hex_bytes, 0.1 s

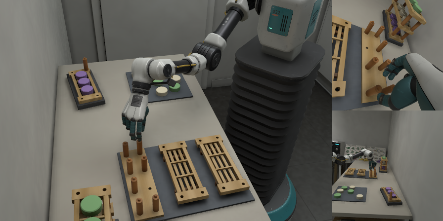R -83 795 901, -1 100 -5, -26 -5 -96, 36, tips 15 21 124, 23 72 125, 6 73 126, -10 40 66, -21 39 60. Base. Camera 912, 1 61 79, 100 -1 0

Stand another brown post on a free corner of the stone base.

8017FE870800800800B7080180C8008008008008007F3801800800800800800800800800800
